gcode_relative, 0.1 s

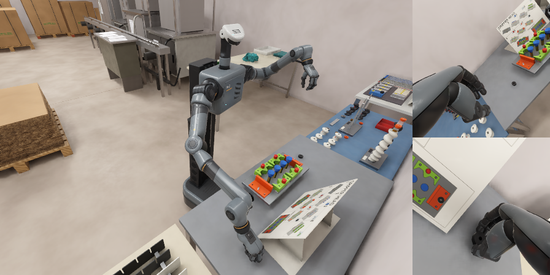R 623 -560 18, 1 -1 -100, 98 -21 1, 26, tips 16 23 124, 25 67 125, 6 65 125, -13 40 67. L 448 379 410, 0 0 -100, -91 42 0, 22, tips 17 -27 124, 25 -66 125, 6 -66 124, -13 -40 67. Base. Camera 680 -970 898, -49 63 -61, 78 63 2

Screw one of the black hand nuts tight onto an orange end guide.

T1 G91 G1 X0.0 Y0.0 Z0.0 A0.0 B0.0 C0.0 S10.1
T1 M100 (thumb) 1.0 10.2 -2.4
T1 M100 (index) -0.5 -5.6 -1.0
T1 M100 (middle) 0.0 -3.3 -1.6
T1 M100 (ring) 0.1 -0.1 -1.5
T2 G91 G1 X0.0 Y0.0 Z0.0 A0.0 B0.0 C0.0 S22.4
